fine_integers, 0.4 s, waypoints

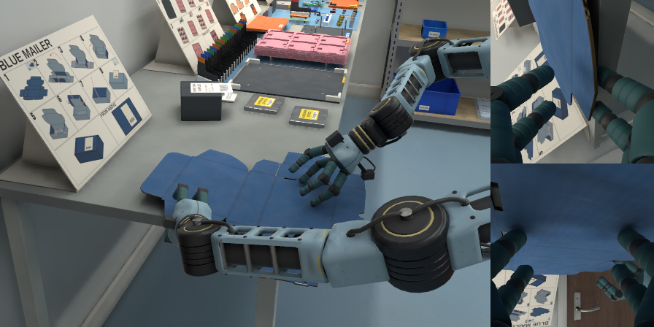R 486 -81 29, 69 29 -67, -39 92 0, 77, tips 19 -46 131, 19 46 131, -19 46 131, -19 -46 131. L 692 97 35, 43 -85 -31, 13 40 -91, 30, tips 19 23 131, 19 -23 131, -19 -23 131, -19 24 131. Base. Camera 401 902 592, 19 -86 -47, -97 -24 4
48600,-8147,2932,-4545,22618,1999,7670,1878,-4644,13095,1857,4646,13079,-1857,4599,13120,-1857,-4608,13136,69227,9699,3479,-1940,22268,-15022,3017,1856,2323,13145,1857,-2314,13103,-1857,-2323,13108,-1857,2408,13125,0,0,0

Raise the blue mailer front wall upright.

48611,-8238,2372,-4521,22683,1989,6170,2021,-4521,13118,1857,4348,13181,-1857,4650,13111,-1857,-4564,13128,64517,8213,8270,4662,20892,-14956,2975,1856,2323,13142,1857,-2315,13116,-1857,-2323,13105,-1857,2297,13105,-12,-1,0
